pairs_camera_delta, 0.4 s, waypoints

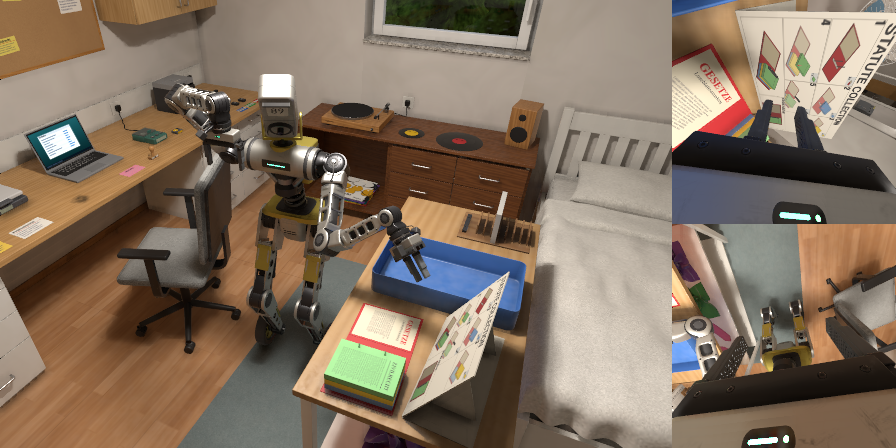R -369 -201 1566, -1 83 56, -94 -19 27, 110. L 264 160 1439, 45 88 -16, 43 -37 -83, 32. Base. Camera 1138, 1 -83 -56

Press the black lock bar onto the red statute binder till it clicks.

R: position x=+0 y=+0 z=+0 | L: position x=+139 y=-56 z=+57 rotation rx=+22.5 ry=-15.7 rz=+7.0
